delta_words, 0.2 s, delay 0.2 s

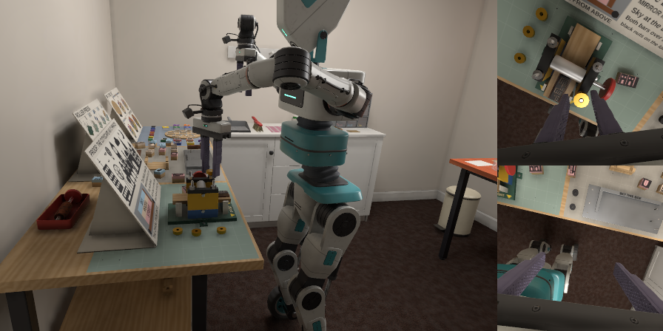R -14 130 1394, 0 100 0, -29 0 96, 128. L -105 355 1020, 0 100 0, -75 0 66, 40. Base. Camera 1327, 2 31 95, 100 -5 0

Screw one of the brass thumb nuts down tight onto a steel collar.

R right 0 L right 0 ccw 6 close 40 B500500500
